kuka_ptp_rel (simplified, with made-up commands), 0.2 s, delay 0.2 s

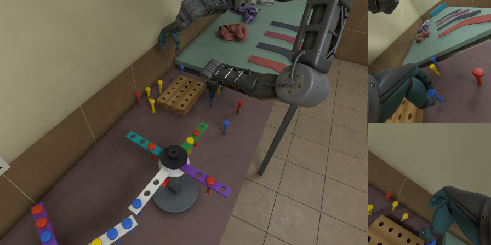R joints -30 12 -28 135 -41 -97 77, 282 -210 248, 0 0 -100, 57 -82 0, 60, tips 15 9 124, 21 84 125, 4 84 125, -12 85 122. L joints 32 33 -96 103 63 -46 -59, 164 1 99, 0 0 -100, 57 82 0, 18, tips 15 -30 124, 24 -63 125, 6 -63 126, -10 -41 57. Torso joints 571. Base. Camera 669 667 797, -32 -59 -74, -89 46 2

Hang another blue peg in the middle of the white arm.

R: PTP_REL {A1 -0.06, A2 0.05, A3 0.04, A4 0.05, A5 0.02, A6 0.01, A7 0.00}
L: PTP_REL {A1 2.42, A2 5.28, A3 2.92, A4 4.88, A5 3.25, A6 -1.23, A7 1.39}
L: GRIP(3.7)
